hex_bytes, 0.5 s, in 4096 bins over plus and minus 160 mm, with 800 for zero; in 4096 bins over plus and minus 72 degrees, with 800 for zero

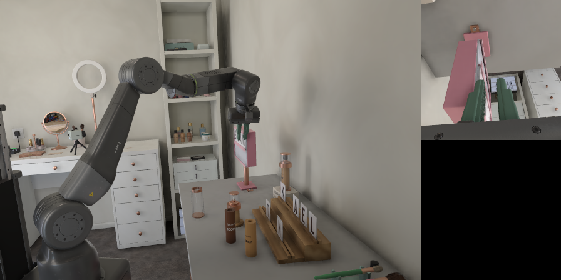R 112 212 1162, -6 90 42, -99 0 -15, 14. Base. Camera 457, -1 19 98, 100 5 0

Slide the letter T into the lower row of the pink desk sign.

B2987972A800800800C96800800800
